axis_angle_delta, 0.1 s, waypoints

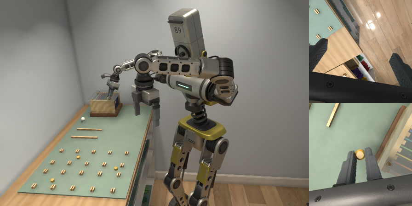R 249 -616 190, 42 -5 -90, -12 -99 0, 16. L 500 197 430, 0 0 -100, 0 100 0, 110. Base. Camera 969 873 860, -55 -73 -41, -79 62 -4

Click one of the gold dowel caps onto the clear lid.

right position: -1.9 -1.8 0.5; rotation: -0.01 0.01 -1.00 3.6; gripper: 0.0
left position: 0.0 -0.1 0.0
base: -0.1 0.0 0.0
